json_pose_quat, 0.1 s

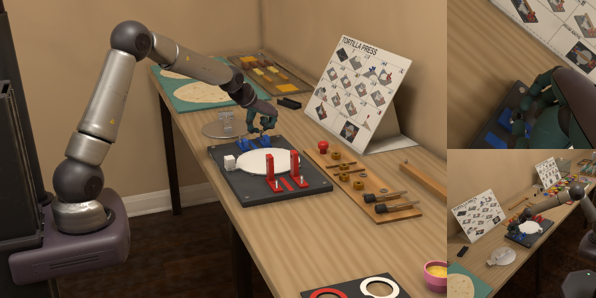R 612 327 47, -2 13 -99, 99 17 0, 7, tips 18 31 107, 18 61 108, 6 45 64, -10 42 57, -22 41 52. Base. Camera 119 -1224 682, 21 90 -39, 96 -26 -7
{"arm": {"position": [0.612, 0.327, 0.047], "rotation": [0.052, -0.643, -0.763, -0.044], "gripper": 0.007, "thumb": [0.018, 0.031, 0.107], "index": [0.018, 0.061, 0.108], "middle": [0.006, 0.045, 0.064], "ring": [-0.010, 0.042, 0.057], "little": [-0.022, 0.041, 0.052]}, "base": [0.000, 0.000, 0.000]}

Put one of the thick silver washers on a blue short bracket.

{"arm": {"position": [0.612, 0.327, 0.040], "gripper": 0.000, "thumb": [0.017, 0.033, 0.106], "index": [0.019, 0.056, 0.106], "little": [-0.021, 0.041, 0.052]}}
